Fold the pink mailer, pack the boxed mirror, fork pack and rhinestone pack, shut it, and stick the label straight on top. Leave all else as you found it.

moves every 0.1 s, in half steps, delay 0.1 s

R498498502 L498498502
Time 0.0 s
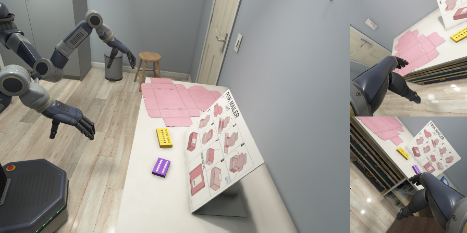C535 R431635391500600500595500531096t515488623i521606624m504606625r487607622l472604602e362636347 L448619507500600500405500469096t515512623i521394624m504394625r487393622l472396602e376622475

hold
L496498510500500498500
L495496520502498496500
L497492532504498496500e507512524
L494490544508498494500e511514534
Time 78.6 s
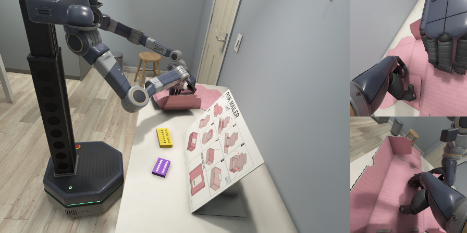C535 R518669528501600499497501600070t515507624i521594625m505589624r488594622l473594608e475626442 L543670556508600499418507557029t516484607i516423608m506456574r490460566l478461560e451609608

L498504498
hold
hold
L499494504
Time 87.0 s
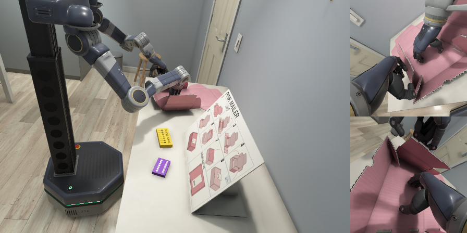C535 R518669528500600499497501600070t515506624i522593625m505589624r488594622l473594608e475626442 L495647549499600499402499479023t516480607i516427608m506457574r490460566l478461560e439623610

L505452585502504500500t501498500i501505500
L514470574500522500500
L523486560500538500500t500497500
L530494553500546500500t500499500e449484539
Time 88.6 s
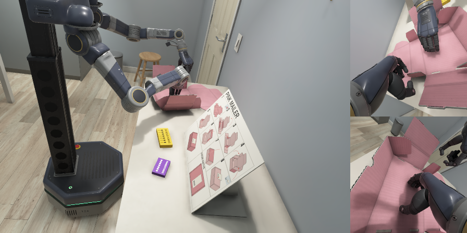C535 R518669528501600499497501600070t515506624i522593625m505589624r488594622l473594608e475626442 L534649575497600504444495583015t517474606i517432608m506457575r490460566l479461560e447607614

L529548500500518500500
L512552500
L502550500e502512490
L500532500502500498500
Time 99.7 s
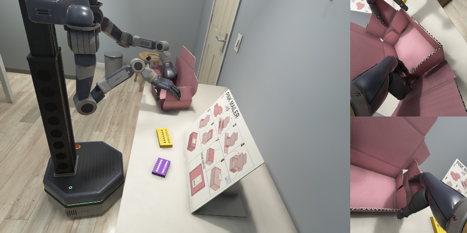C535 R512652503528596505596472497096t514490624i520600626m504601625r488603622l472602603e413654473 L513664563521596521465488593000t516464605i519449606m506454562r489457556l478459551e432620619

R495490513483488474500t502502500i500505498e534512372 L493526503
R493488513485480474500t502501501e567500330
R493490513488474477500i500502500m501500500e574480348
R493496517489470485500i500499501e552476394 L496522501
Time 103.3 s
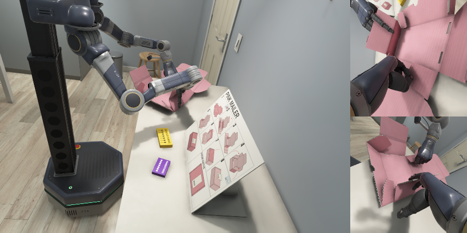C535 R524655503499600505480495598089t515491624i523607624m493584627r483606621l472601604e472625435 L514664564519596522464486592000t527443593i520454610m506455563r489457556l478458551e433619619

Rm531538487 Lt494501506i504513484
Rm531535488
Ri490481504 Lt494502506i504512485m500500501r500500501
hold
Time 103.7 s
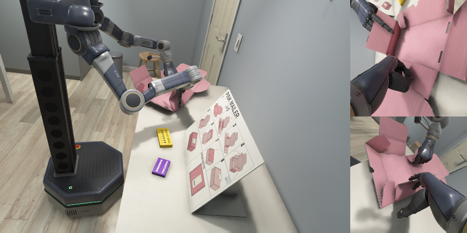C535 R524655503499600505480495598090t515491624i522607624m493585628r482607620l472601604e472625435 L514664564519596522464486592000t526443593i520454610m506455563r489457556l478458551e433619619

Rr502496501
Ri489480504
Rm532535488 Lt494502507i504511486m500500501l500501501
Rr501497501 Lt493503507i503510487r500501501
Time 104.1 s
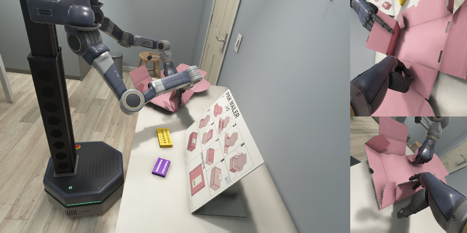C535 R524655503499600504480495598090t515491624i522608623m493585628r482606620l472601604e472625435 L514664564519596522464486592000t526444593i520454609m506455564r489457557l478459552e433619619

hold
Rm532536488 Lt493505508i503509488m500500501
Rm532535488
hold
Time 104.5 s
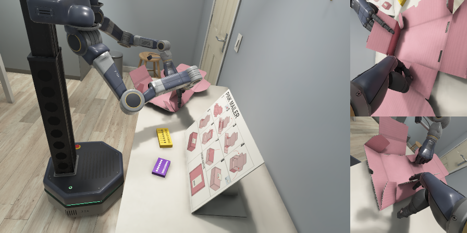C535 R524655503499600504480495598091t515491624i522608623m493586627r482606620l471601604e472625435 L514664564519596522464486592000t526444593i520454609m506455564r490458558l478459553e433619619

hold
hold
hold
hold
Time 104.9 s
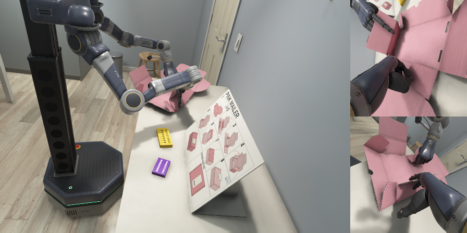C535 R524655503499600504479495598091t515491624i521608623m493586627r481606620l471601604e472625435 L514664564519596522464486592000t526444593i520454609m506455565r490458558l478460553e433619619

Lt493505509i502508490m500501501r500500501l501500501
Rm533535488
hold
Rm533535488
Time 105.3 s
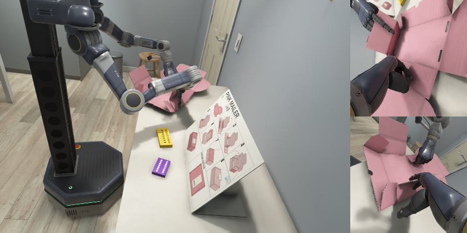C535 R524655503499600504479495598091t515491624i521608623m493586627r481606620l471601604e472625435 L514664564519596522464486592000t526444593i520454609m507456566r490458559l478460553e433619619

hold
hold
hold
Rr501497501
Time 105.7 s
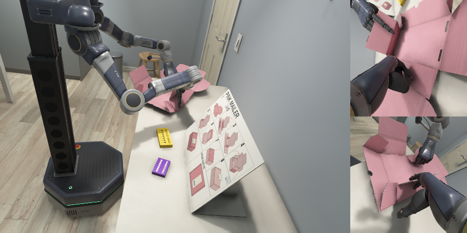C535 R524655503499600504479495598092t515491624i521608623m492587628r481606620l471601604e472625435 L514664564519596522464486592000t526444593i520454610m507456566r490458559l478460554e433619619

hold
hold
hold
hold
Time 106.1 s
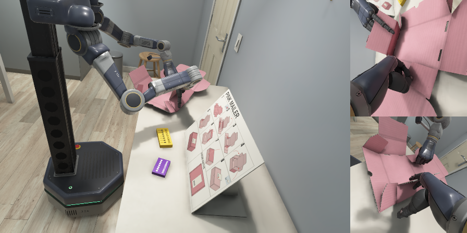C535 R524655503499600504479495598092t515491624i521608623m492587627r481606620l471601604e472625435 L514664564519596522464486592000t526444593i520454610m507456566r490458559l478460554e433619619

hold
hold
hold
Rm534533487
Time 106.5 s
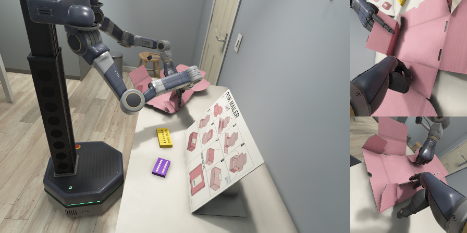C535 R524655504499600504479495598092t515491624i521608623m492588627r481606620l471601604e472625435 L514664564519596522464486592000t526444593i520453610m507456566r490458559l478460554e433619619

Rr501497501 Lt493506509i502507490m500500501
hold
Rm534534488
hold
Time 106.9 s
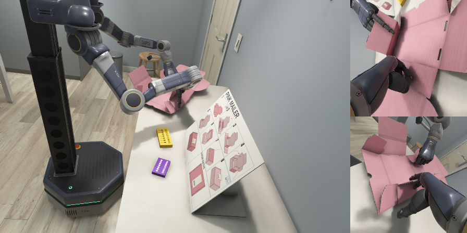C535 R523655504498600504478495598092t515491624i521609623m492587627r481606620l471601604e473625435 L514664564519596522465486592000t526444593i520453609m507456566r490458559l478460554e433619619

Rm534534488
hold
Rr501497501 Lt493507510i502507491m500500501r500501501l500500501
hold
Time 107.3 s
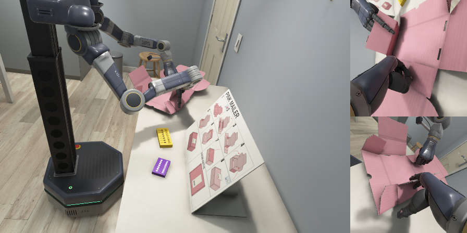C535 R523655504498600504478495597092t515491624i521609623m492588627r481606620l471601604e473625435 L514664564519596522465486592000t526444593i520453610m507456567r490458559l478460554e433619619

hold
hold
Rm535533487r500497501
Ri491479504
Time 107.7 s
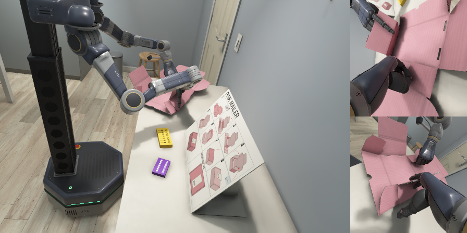C535 R523655504498600504478495597093t515491624i521609623m492589627r481606620l471601604e473625435 L514664564519596522465486592000t525444593i519453610m507457567r490459560l478460554e433619619

hold
Ri492479505
hold
hold
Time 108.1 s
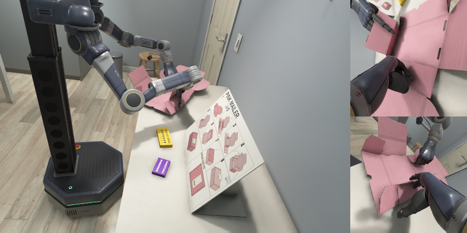C535 R523655503498600504478495597094t515491624i521610622m492590627r480606620l470601604e473625435 L514664564519596522465486592000t525444593i519453610m507457567r490459560l478460554e433619619

hold
hold
hold
hold
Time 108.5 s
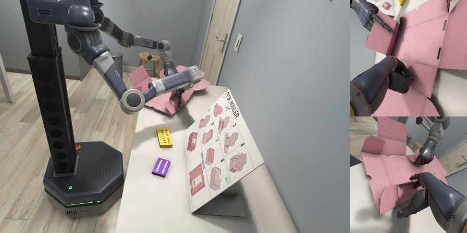C535 R523655503498600504478495597094t515491624i521611622m492590627r480606620l470601604e473625435 L514664564519596522465486592000t525444593i519453610m507457567r490459560l478460554e433619619

hold
hold
hold
hold
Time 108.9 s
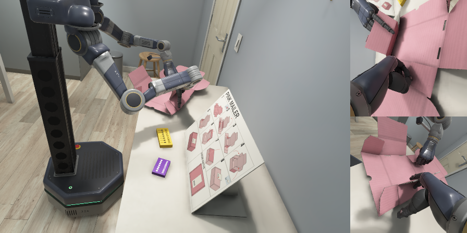C535 R523655504498600504478495597094t515491624i521611622m492590627r480606620l470601604e473625435 L514664564519596522465486592000t525444593i519453610m507457567r490459560l478460554e433619619

hold
Ri492477506
hold
Ri493477506
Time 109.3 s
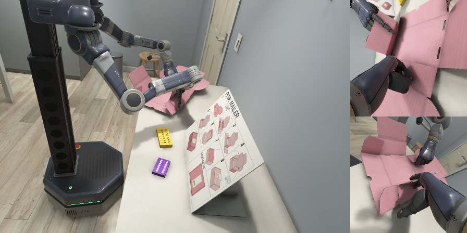C535 R523655504498600504478495597095t515491624i521611622m492590627r480606620l470601604e473625435 L514664564519596522465486592000t525444593i519453610m507457567r490459560l478460554e433619619

hold
Ri493476506
R482502507502482498500
R483502505502494498500i493476506
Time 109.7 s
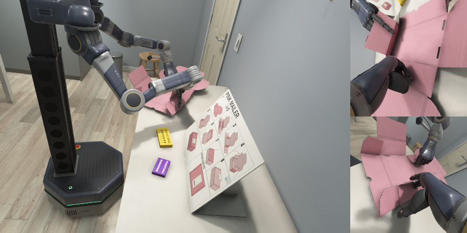C535 R523655504498600505478495597094t515491624i521611622m492590627r480606620l470601604e473625435 L514664564519596522465486593000t525444593i519453610m507456567r490459560l478460554e433619619

R483500505500506500500
R483500505500512500500
R483500503500514498500i494481504r502496502 Lt495508510i502507492l501500500
R483500503502516498500
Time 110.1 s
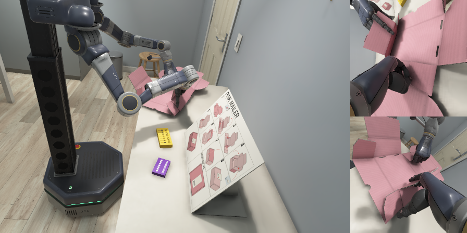C535 R522655503499600504495496600096t515491624i519601626m491604623r479606620l470601604e467629433 L514664564519596522465486593000t523444593i519452610m507456567r490459560l478460554e433619619

R483498505502518500500m536517492 Lt496506509i502508490
R485498505502522500500i496489502m534515493e481514494 Li503509490
R487498505502522500500m531512494
R489498506502522500500i496492501m528509496
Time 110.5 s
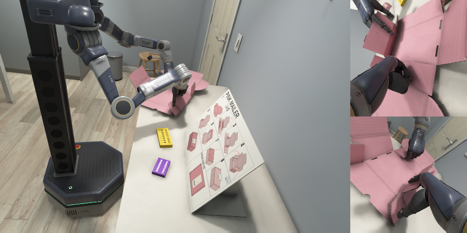C535 R521654504501600505518495598096t515491624i520598627m498611621r481604622l471601604e462633432 L514664564519596521465486593000t523444593i519452610m507456567r490459560l478460554e433619619

R489498506502522500500i495493501m525506497
R491498502500510500500i494496500m523503498
R491500502500498500500i494498500m520501499
Rm518498500
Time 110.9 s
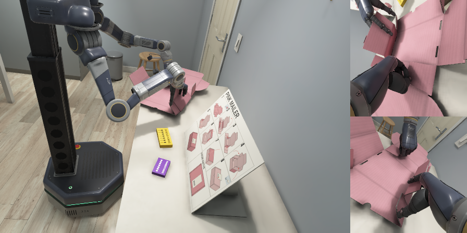C535 R520654504502600505533495594096t515491624i522596627m505613621r481604622l471601604e459635432 L514664563520596521465486593000t523444593i519452610m507456567r490459560l478460554e434619619

Ri493499499m517496501
Ri493500499m516495502
R492500500500498500500i492502499m516493502 L502496500
R489500502500502500500i492503499m515492503 L504496501
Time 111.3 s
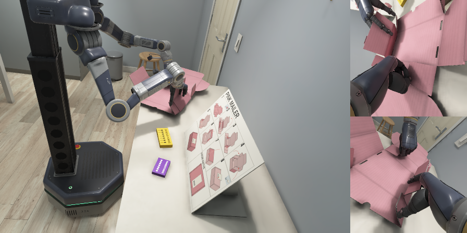C535 R520654504502600505533495594096t515491624i522595627m505612622r481604622l471601604e458635432 L514664563520596521465486593000t523444593i519452610m507456567r490459560l478460554e434619618

R485502501500506502500m514490502 L508496502
R482502500500510502500i492504498m513489502 L511496504
R479500502500514500500i491505498m513489502 L513496505e513488498
R477500503500516500500i491506497m512488502 L516498503
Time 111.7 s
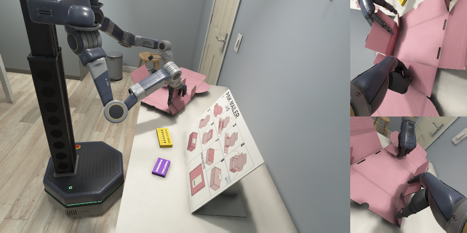C535 R519654504502600505541495591096t515491624i522596627m506610624r481604622l471601604e456637432 L516664564519596521465487593000t522444593i519452610m507456567r490459560l478460554e435619618

R473502503500520502500i491508497m511487502 L518498504
R473502503500522502500i491509496m511486502 L520496502
R473502501500522502500i491510496m510485502 L520496504
R476502499500526502500i491511496m510484502 L520498504
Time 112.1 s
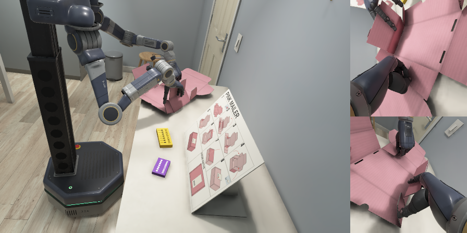C535 R514654505504600505556494583096t515491624i521597627m506609625r481604622l471601604e450642435 L520664564520596521465487593000t522444593i519451610m507456567r490459560l478460554e437617617

R476504497498528502500i491511495m509483502 L519496506
R476504495498528502500i492510495m508481501e477514514 L519496506
R477504493497528504500i492510496m507480502 L519496508
R475506491499530504500m507478502 L519496508
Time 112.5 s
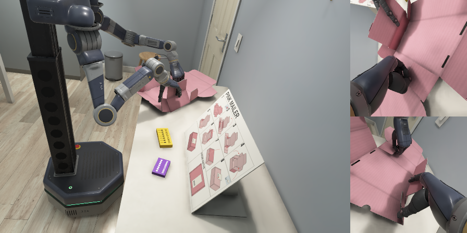C535 R510653505505600504572493569096t515491624i521601625m507610624r481604622l471601604e444646438 L524663565520596521465487593000t522444593i519451610m507456568r490459560l478460554e440616615

R474506489499528504500m506477502 L519496508
R474508487497528505500m505475502 L518496510
R474512487495528505500i491503498m504473502 L518496510
R475514485495526505500i491502498m503472502 L518498510t498504508i504515486m500500499r500499499l500500499
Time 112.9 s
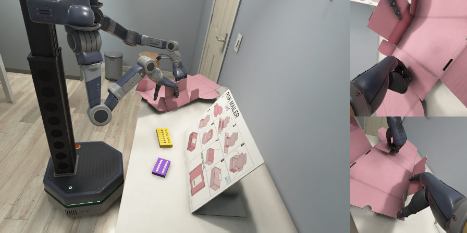C535 R505652505507600505586491550096t515491624i522606624m509610624r481604622l471601604e435650444 L529663565520596520466487593000t522444593i519449611m507456568r490459560l478460554e444614613

R475514485496526507500i490500499m503471502 L518498512t499499506i506520480m500499498r500499498
R475514485496526507500i490499499m502471501 L518498512t499497505i507526474l500499498
R472516486496522509500i490498499m502471501 L518498512m500500497r500499498
R474518487496520509500i490496500m501471501e478506516 L516498513
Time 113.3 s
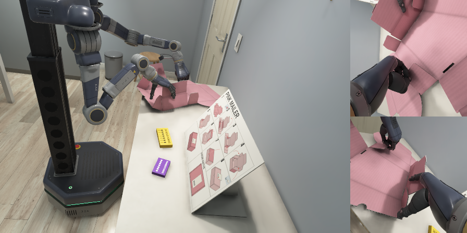C535 R502652503509600504593490536096t515491624i522607624m509607624r481604622l471601604e431652448 L531662565519596520466488593000t522443592i518446612m507456566r490458558l478459553e446613612

R476520489496518509500i490495501m501471502 L514498513t499498506i507528473m500499498r500499498l500500498
R479516492496514509500i491494501m501476501 L512498511
R485504493499510504500i492496500m501491500 Lt498510512i502507491l500500499
R489500494500506502500m501497501 L500496500t497509512i502508491m500501502r500501501l500500501
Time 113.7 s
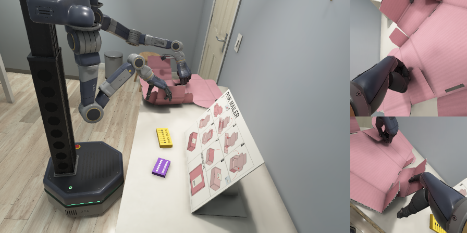C535 R498654502506600502597494525086t515491624i520601626m506584626r481604622l471601604e425653453 L535662566520596521465487593000t521441591i520453609m507455563r490457556l478459551e448612610

Ri493498500m501501501 Lt498508512i503509490r500501502l500501502
Rm502504501 Lt498507511i503511489m500501502
Ri494497500m502507500 L500500502i503510489
Ri495496500m502510500 Lt498508511m500500501r500500501l501500501
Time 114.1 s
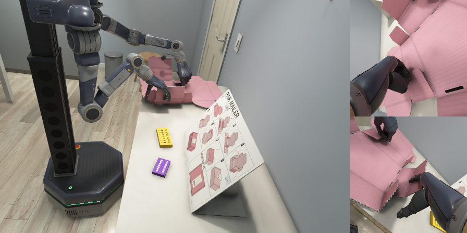C535 R497654501505600502597495523087t515491624i519601626m505585627r481604622l471601604e424654454 L535662566520596521465487593000t521442591i519452610m507456565r490458558l478460553e448612610

Rm503513499
Ri495494501m503515499
Ri496492502m503514498
R498500498i496491502m503512498
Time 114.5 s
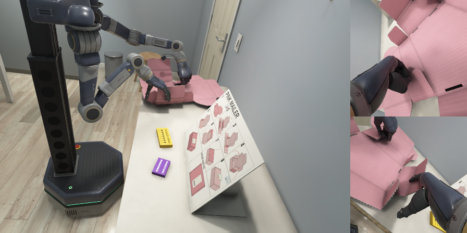C535 R497654501505600502597495523093t515491624i519603625m504595627r481604622l471601604e424654454 L535662566520596521465487593000t521443591i519451610m507456566r490458559l479460553e448612610

R500502490i497491502m503510498 L500502492
R500504482i497491502m503507498 L502506482
R504504470 L504510472
R506506460m502503499 L506512462e518496481
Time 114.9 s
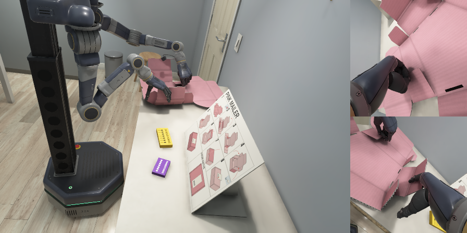C535 R497654499505600502597495523096t515491624i519599626m504606625r481604622l471601604e419654458 L535663564520596521465487593000t521443591i519451610m507456566r490458559l479460553e449613608

R506506462i498493501m502502499 L508512463
R504506470i498495501 L506508473
R500504482m502501500 L501504484
Ri498497500m502500500
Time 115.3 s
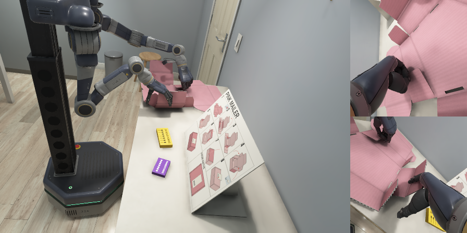C535 R499656492505600502597495523095t515491624i520597627m504606624r481604622l471601604e413654468 L537666557520596521465487593000t521443591i519452609m507456566r490458559l479460553e452612605

R498500498i498498500
Ri498499500m502499500
R498500498498500500500 Lt497507510m500500501
Rm502498500 Lt498509511i502506492m500500502r500501501l500500501
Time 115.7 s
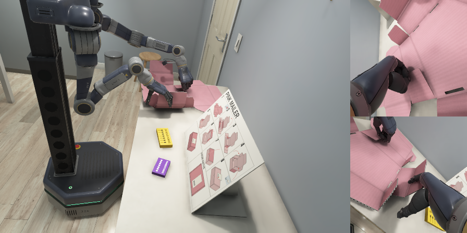C535 R499656491505600502597495523095t515491624i520596627m504606625r481604622l471601604e414654468 L537666557520596521465487593000t521443591i519452609m507456566r490458559l479460553e452612605

Ri498500500 Lt497519514i500493497m499499503r500500502
Ri498501500m502498501 Lt496527514i498482498m499500505r500502506l501501505
Rm502498501 Lt497530512i498481498m500500503r500501505l501501505
Ri499501499m502497501 Lt497522508m500500502r500501504
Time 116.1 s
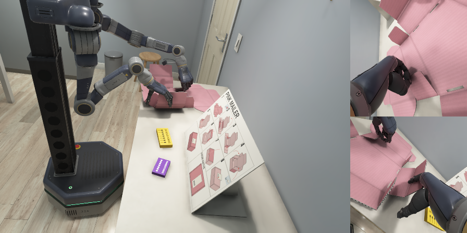C535 R499656491505600501597495523095t515491624i520597627m505604625r481604622l471601604e414654467 L537666557520596521465487593000t518459601i518439608m506456570r490459563l479460557e452612605

Ri498502499 Lt498516504m500500502r500500502
Ri498503499m500498500 Lt499510502i500499500m500500504l500500501
Ri499505498m500499500 Lt500507501
Ri499506498
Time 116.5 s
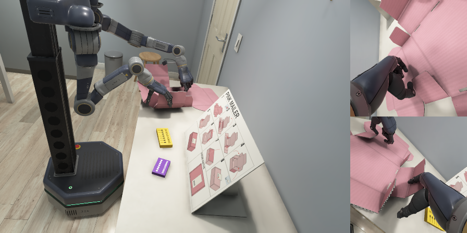C535 R499655491505600501597495523093t515491624i520596627m505602625r481604622l471601604e414654467 L537666557520596521465487593020t516478607i517430608m506456573r490460566l479461559e452612605

Ri499507498 Lt501501500
Ri499508497 Lt501499499
Ri499508497 L498498500t501497499
Ri499506498m500501500 L495476513t501496499
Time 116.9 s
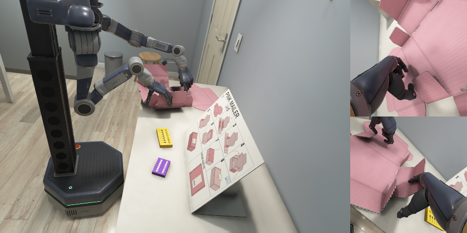C535 R499655491505600501597495523095t515491624i520600626m505602625r481604622l471601604e414654467 L537666557520596521465487593023t516481607i517431608m506456575r490460566l479461560e452612605

L489444533t501496499
Ri500506498 L485424542t500497500
L479422543
Rm499500500 L467430522495498505500e485474532
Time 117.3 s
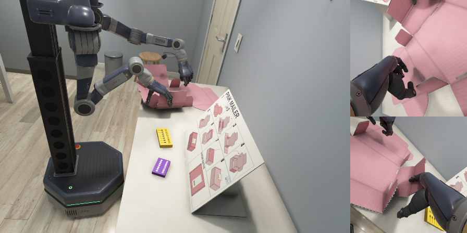C535 R499655491505600501597495523096t515491624i521605624m504603625r481604622l471601604e414654467 L535656563520596521465487593018t517476606i517431608m506456575r490460566l479461560e450609610

Ri499501500e498498498 L452440494487494512500e487480526
Ri499500500 L443450470483494515500
Ri499499500m500499500 L440462455480494516500
Ri499498500 L439468449480492518500
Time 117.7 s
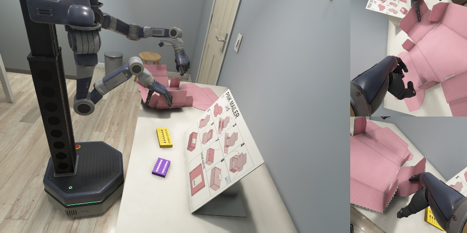C535 R499655491505600501597495523096t515491624i521606624m503603625r481604622l471601604e414654467 L524641561512599512462493592018t517476606i517431608m506456575r490460566l479461560e445607616

Ri499498501 L437468447480492518500
Ri499498501 L457476463485494513500e495504503
Ri499498501m501500500 L482490486
Ri499497501
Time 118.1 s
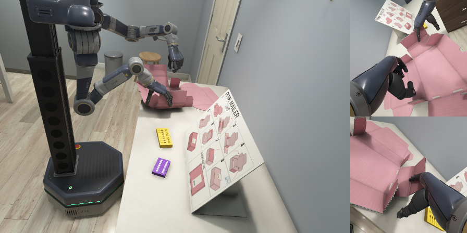C535 R499655491505600501597495523096t515491624i521605625m504602625r481604622l471601604e414654467 L513636552501600500458500591017t517476606i517431608m506456575r490460566l479461560e444608617

L498500500
Ri499497501
hold
hold
Rm500501500
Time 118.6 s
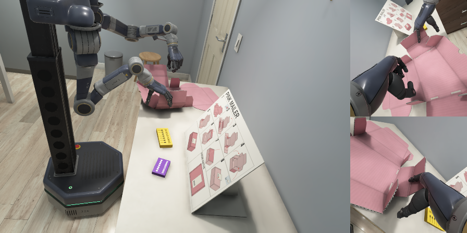C535 R499655491505600501597495523096t515491624i521603625m504603625r481604622l471601604e414654467 L513636552500600500458500591017t517476606i517431608m506456575r490460566l479461560e444608617

L496498497
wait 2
L498500500
Lt500501502i499498503m500501501
Lt501507511i499489513m499498516r500501506l500501502
Ri498498500 Lt502521517i501475517m498484537r499495532l502504516
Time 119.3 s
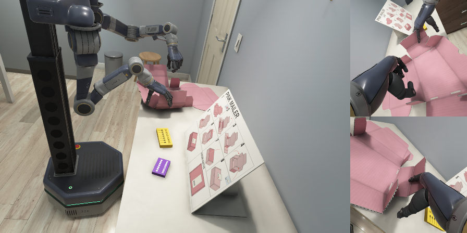C535 R499655491505600501597495523096t515491624i521603625m504603625r481604622l471601604e414654467 L513636552500600500458500591018t517476607i517429610m506457576r490460566l479461560e444608617

Lt499531515i504469512m498451547r497466553l498486541
Rm499500500 Lt499527506i504480504m499442533r498443547l493451545
Lt497517500i503493500m500461513r499445523l492437526
Rm500499500 Li502496499m500479500r500464503l494453503
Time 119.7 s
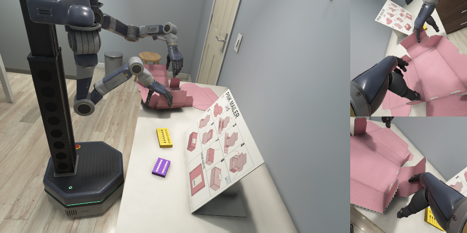C535 R499655491505600501597495523096t515491624i521602625m503603625r481604622l471601604e414654467 L513636552500600500458500591095t517510624i520398625m504402626r488411623l473420610e444608617

Lm500491499r500483498l500479494
Lt499499500i501501500m500501499r500497499l500496498
Ri499500500 L484516478502492500500t500491501i500508501m500508500r500510499l500502501
L466540448504482503500i500508501m500511500l500503502
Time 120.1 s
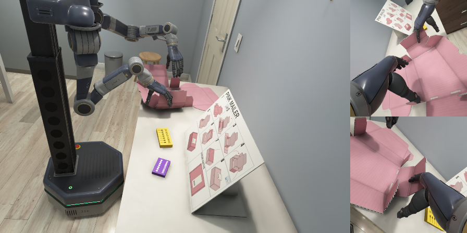C535 R499655491505600501597495523096t515491624i521602625m504603625r481604622l471601604e414654467 L512636551500600500457500590096t515511623i521397625m504398625r488397622l472401605e444608617

L462560437502480502500t500492501i500506500m500506500r500505500l500502501
L469574443502484500500i500503500m500501500r500501500l500502501
L484586460502490500500t500486501i500507501m500503500e487538483
Ri499499500 L497592475t500498500i500501500m500501500e487536481
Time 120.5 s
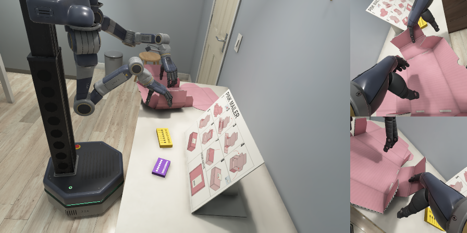C535 R499655491505600501597495523096t515491624i521602625m504603625r481604622l471601604e414654467 L505651539499600502446497584081t515501625i521405625m504405625r488405621l472405607e441616615

Ri499498500 L503582486t500487500i500507500m500505500e487534483
Ri499497501m500500501 L502562492t500505499i500499499m500499500e488526487
Ri499496501 L501546496m500499500
Ri499495501m500501500 L500536498
